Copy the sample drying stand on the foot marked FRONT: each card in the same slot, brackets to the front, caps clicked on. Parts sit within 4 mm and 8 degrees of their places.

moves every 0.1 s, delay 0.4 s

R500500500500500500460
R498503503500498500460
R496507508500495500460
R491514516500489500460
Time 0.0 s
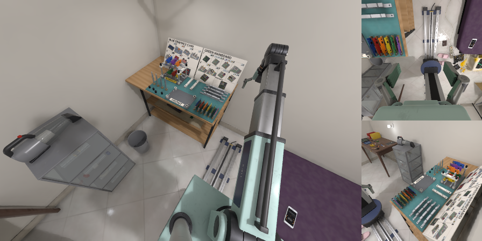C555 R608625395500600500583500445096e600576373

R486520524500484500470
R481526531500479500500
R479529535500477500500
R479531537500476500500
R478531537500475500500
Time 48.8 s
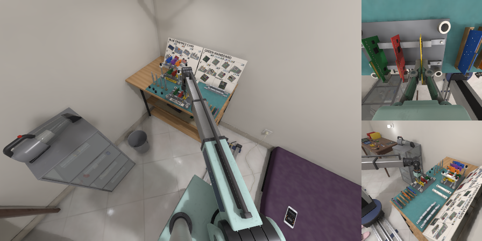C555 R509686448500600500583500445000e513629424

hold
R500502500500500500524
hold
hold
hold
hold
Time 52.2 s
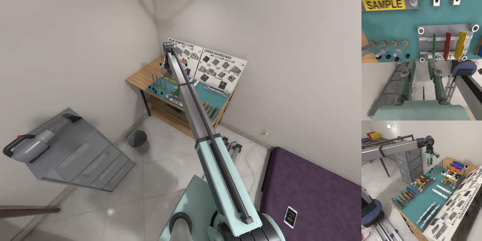C555 R477656473500600500583500445030e484601449

R494500492 B509500500
R493500490 B509500500
R492500489 B510500500
R492500488 B511500500
R492500488 B512500500
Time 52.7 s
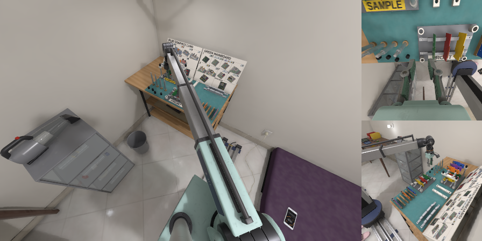C555 R473656473500600500583500444030e480601449

R492500487 B513500500
R491500486 B514500500
R490500485 B515500500
R490501484 B515500500
R489500484 B515500500
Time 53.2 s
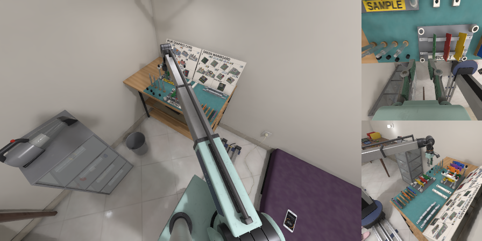C555 R469655469500600500583500444030e476600445

R489500483 B516500500
R488500483 B517500500
R488500482 B518500500
R488500482 B518500500
R488500481 B518500500
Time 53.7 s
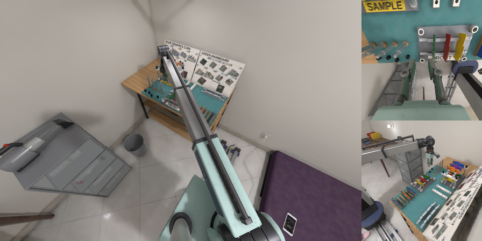C555 R466656459500600500583500444030e474601436

R487500481 B518500500
R487500481 B518500500
R487500481 B518500500
R488500481 B518500499
R488500481 B518500499
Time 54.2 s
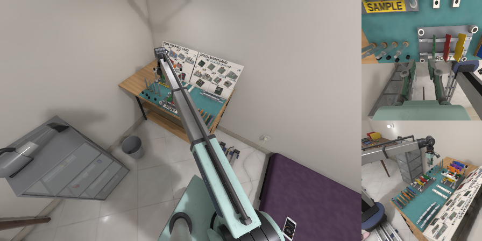C555 R463658453500600500583500445030e472604430

R487500481 B518500500
R487500481 B518500500
R487500482 B517500500
R489500482 B517500500
R488500482 B517500500
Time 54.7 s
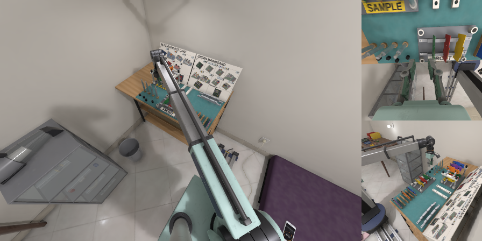C555 R459656447500600500583500444030e468602423

R488500483 B517500500
R489500484 B516500500
R489500484 B515500500
R490500484 B514500500
R490500485 B514500500
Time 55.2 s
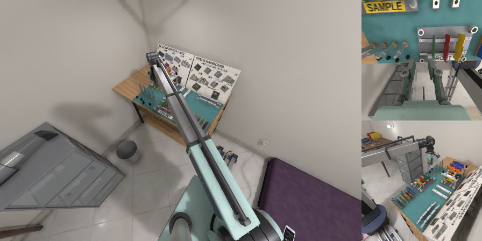C556 R457660436500600500583500444030e467605414

R491500486 B513500500
R491500487 B512500500
R492500488 B511500500
R492500489 B510500500
R494500490 B510500500
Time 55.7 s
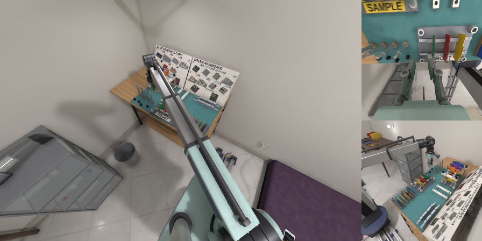C555 R451655436500600500584500445030e462600414

R494500491 B509500500
R495500492 B508500500
R495500493 B506500500
R495500494 B505501500
R496500495 B504501500
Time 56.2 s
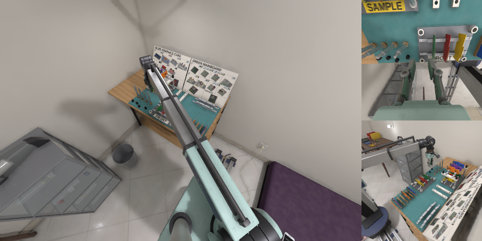C555 R448656427500600500583500445030e460602405

R497501496 B503500500
hold
hold
R499500500
hold
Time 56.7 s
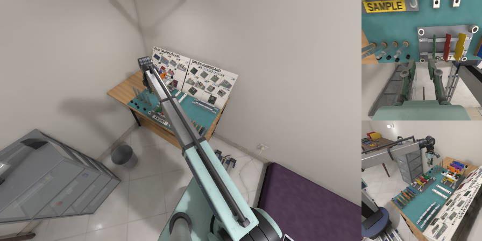C555 R448654424500600500583500444030e459600402

hold
hold
R494499505
R487497510
R475495519
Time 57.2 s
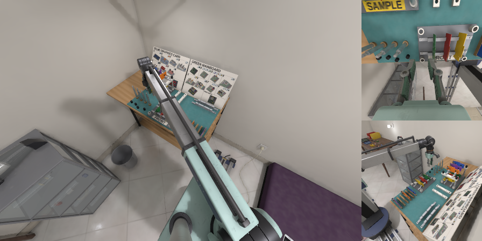C555 R447654423500600500583500444030e459600401

R466496526
R463501528
R466508526
R477514517
R488516509
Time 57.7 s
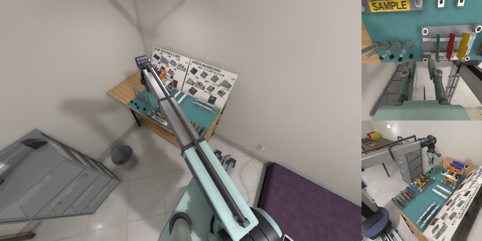C555 R440653430500600500583500444030e453598406

R496513503
hold
hold
hold
hold
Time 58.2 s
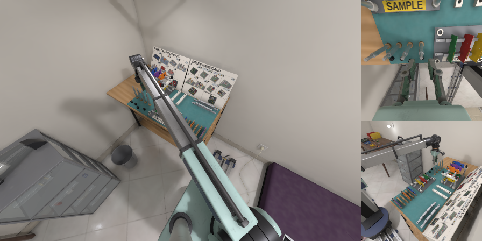C555 R432658435500600500583500444030e444602414

R500507500
R500514500
R500522500
R500527500
R500530500
R500531500
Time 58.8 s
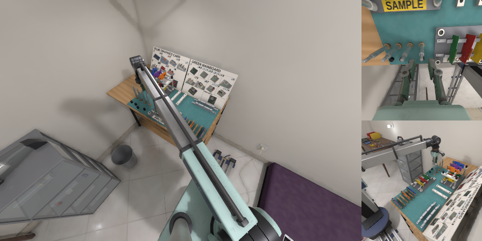C555 R432660435500600500583500444030e444604414

R500530501
R500530500
R500526500
R500520500
R500513500
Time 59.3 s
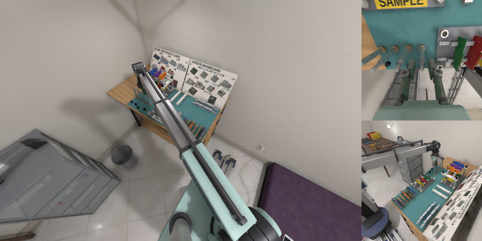C555 R432671435500600500583500444030e444615414

hold
hold
hold
hold
R500500500500500500470
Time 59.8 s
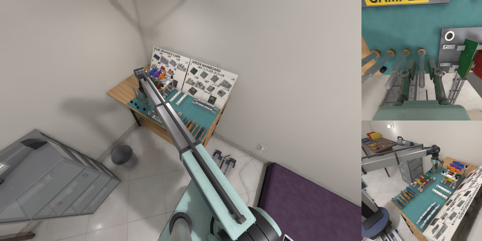C555 R432679435500600500583500444030e444622414

hold
hold
hold
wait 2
R500496500
R500490500
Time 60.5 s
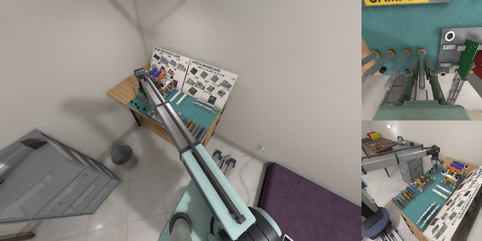C555 R432679435500600500583500444015e444622414

R500480500
R500471499
R504462495
R511453487
R520452476
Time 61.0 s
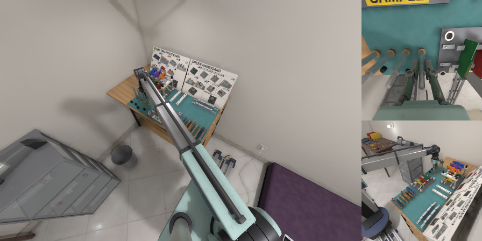C555 R432676435500600500583500444014e444620413

R530459464
R537472455
R542485450
R544493448
R545498447
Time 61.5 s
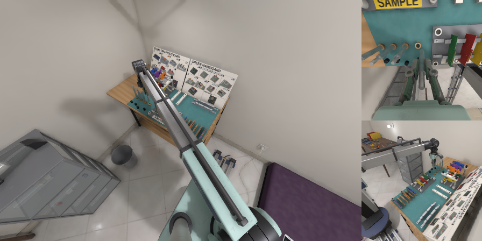C555 R437659429500600500583500444014e449604407

R545500447
R545500447
R545501447
R545501447
R544505447
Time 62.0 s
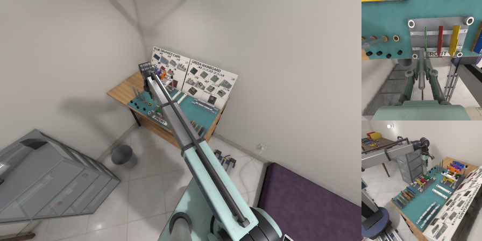C555 R456656406500600500583500444014e466601386

R543510448
R539519454
R531528464
R520532477
R510530488
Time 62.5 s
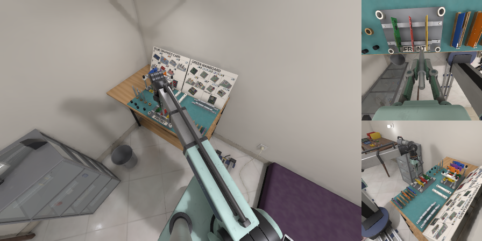C555 R474658385500600500583500444014e483603364

R504522495
hold
R500505500
hold
hold
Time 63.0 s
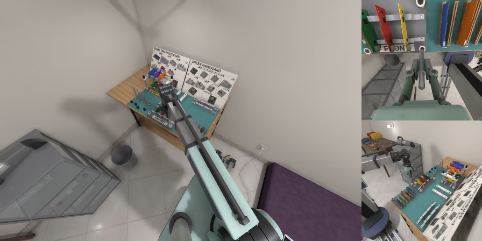C555 R481669377500600500583500444014e491612354

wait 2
R500502500
R500503500
R500505500
R500506500
R500507500
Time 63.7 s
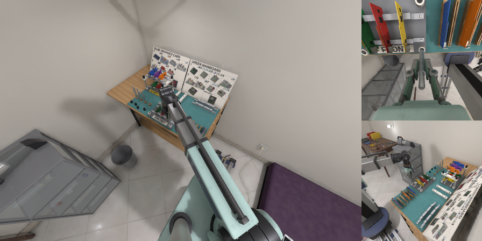C555 R481670377500600500583500444014e491614354

R501508500
R501508500
R500508500
R500507500
R500507500
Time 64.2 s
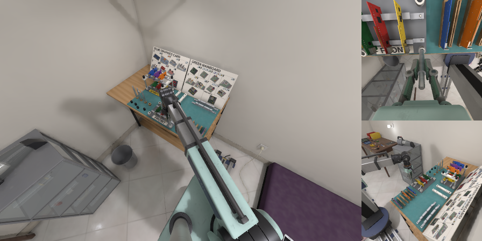C555 R481672377500600500583500444014e491616354

R500507500
R500508500
R500508500
R500507500
hold
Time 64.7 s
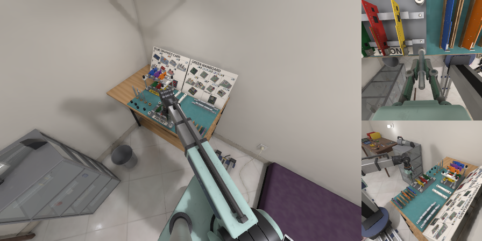C555 R481675377500600500583500444014e491618354

R500502500
hold
hold
R500500500
hold
hold
hold
R500500500500500500515
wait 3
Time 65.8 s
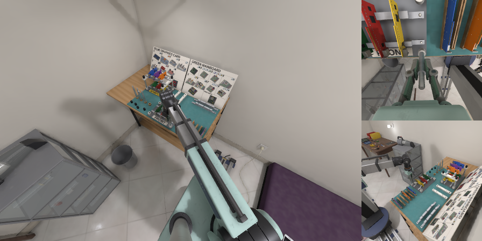C555 R481677377500600500583500444014e491620354

R500499500
R500492500
R500482500
R500464499
R500449500
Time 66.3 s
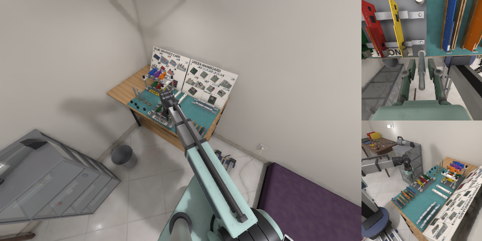C555 R481677377500600500583500444030e491620354

R497436502
R494432506
R484438517
R473448529
R462465542
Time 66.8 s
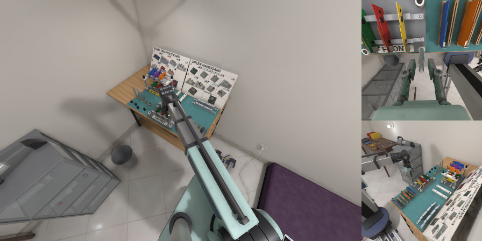C555 R481663377500600500583500444030e491608354

R454479550
R451492553
R450499554
R450503554
R450503554
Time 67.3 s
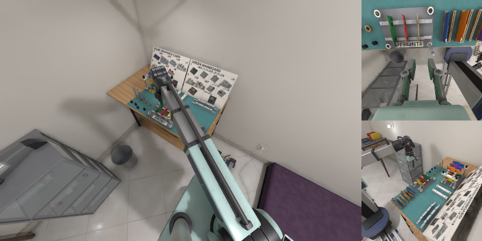C555 R468643391500600500583500444030e481591366

R450504555
R450504555
R450505554
R450505554
R451508553
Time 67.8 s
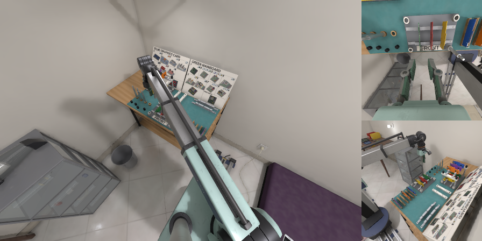C555 R448644413500600500583500444030e462590389

R452512553
R458521546
R466529537
R478532523
R488528512
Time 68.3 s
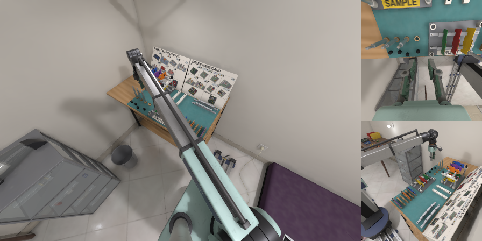C555 R430646433500600500583500444030e443592411

R496519505
R499510501
hold
hold
R500500500
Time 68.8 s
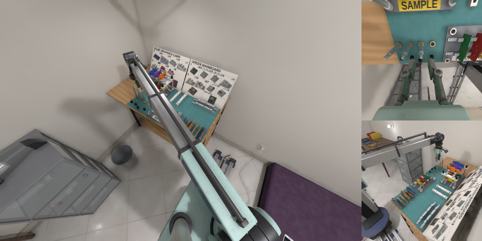C555 R421658443500600500583500444030e434602421

hold
R500503500
R500509500
R500517500
R500524500
R500528500
R500530500
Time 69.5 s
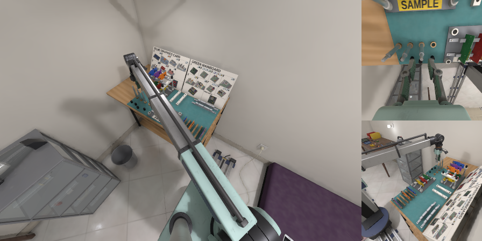C555 R421658443500600500583500444030e434604421

R500530500
R500531500
R500529500
R500524500
R500517500
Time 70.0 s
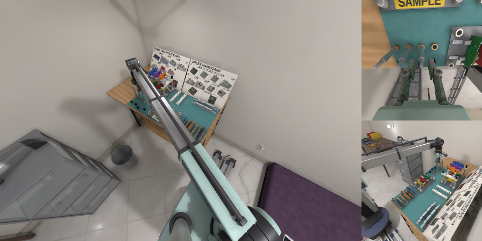C555 R421668443500600500583500444030e434613421

R500510500
hold
hold
hold
R500500500500500500470
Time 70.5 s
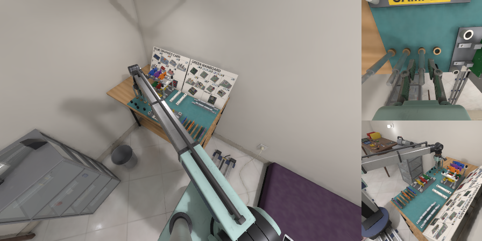C555 R421678443500600500583500444030e434622421

hold
hold
hold
hold
hold
R500497500
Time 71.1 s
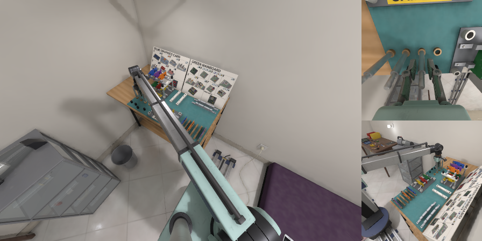C555 R421679443500600500583500444015e434622421

R500490500
R501480500
R503470498
R513464494
R529463486
R545467479
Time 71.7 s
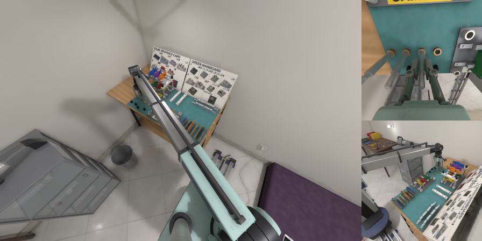C555 R421676443500600500583500444014e434619421

R557476473
R562483471
R565489469
R565493469
R566494469
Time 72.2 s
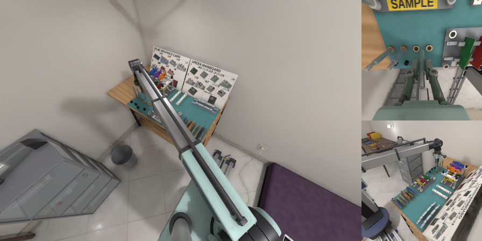C555 R431664438500600500583500444014e445608415

R565494469
R566494469
R566494468
R566495469
R566497469
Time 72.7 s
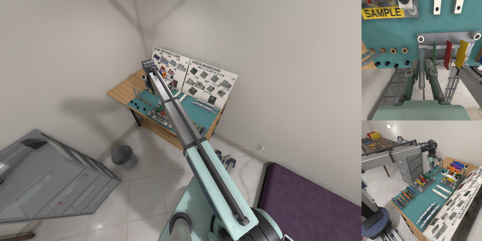C555 R459660424500600500583500444014e470605402

R565502469
R560510471
R549522476
R534530483
R519531491
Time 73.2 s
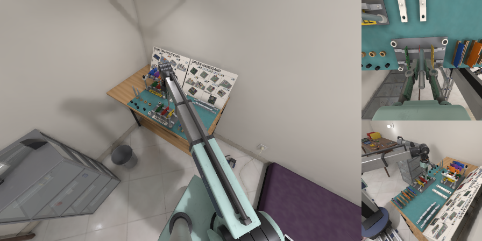C555 R486658412500600500583500444014e494603388

R508524497
R502514499
hold
hold
R500500500
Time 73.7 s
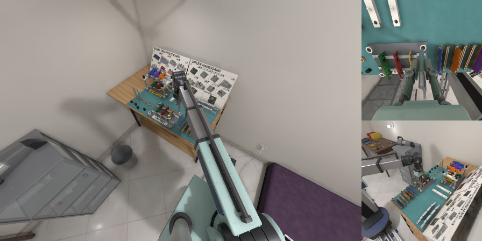C555 R499667405500600500583500444014e506612381

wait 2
R501501500
R501503501
R501505501
R500506500
R500507500
R500507500
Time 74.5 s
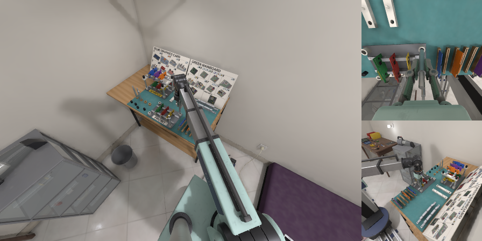C555 R500670405500600500583500444014e506614381

R500507500
R500507500
R500507500
R500507500
R500508500
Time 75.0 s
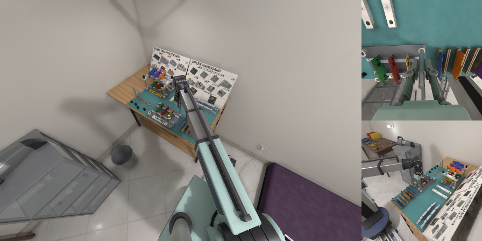C555 R500672405500600500583500444014e507616381

R500508500
R500508500
R500507500
R500505500
hold
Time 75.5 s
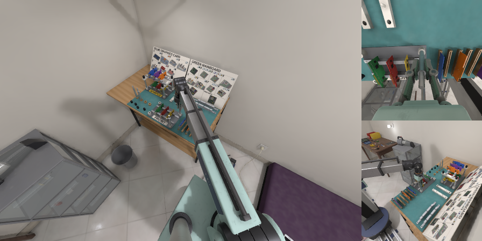C555 R500675405500600500583500444014e507619381

hold
R500500500
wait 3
R500500500500500500515
hold
hold
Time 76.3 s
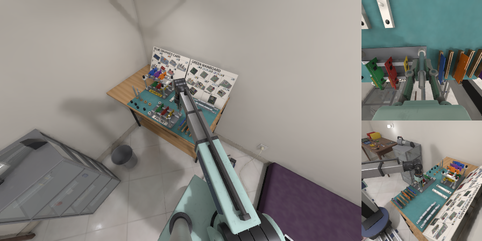C555 R500677405500600500583500444014e506620381

hold
hold
hold
R500497500
R500489500
R500475500
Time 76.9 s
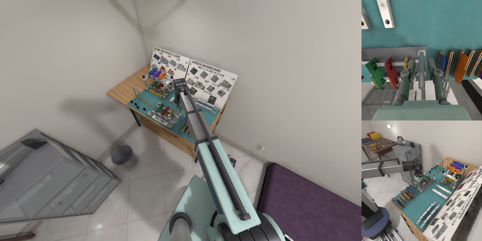C555 R500677405500600500583500444030e507620381

R500457500
R500442500500498500500
R500432500501494500500
R499429500501489499500
R496428502502485499500
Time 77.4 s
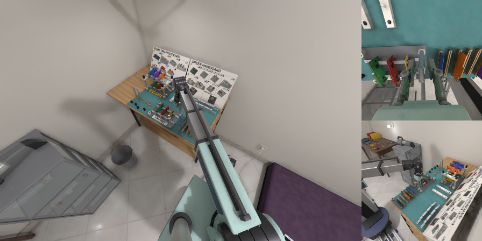C555 R500671405500600500583500444030e507615381

R488431506502483499500
R474439513502481499500
R460453520502481499500
R446474526502480498500
R439492530502481499500
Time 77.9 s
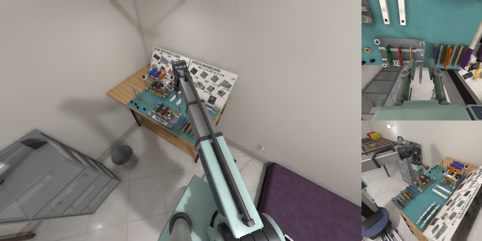C555 R498640406501600503591501458030e505590381

R435506532503481499500
R435512533503481500500
R435516532503481500500
R435517532503481500500
R435517532503481500500
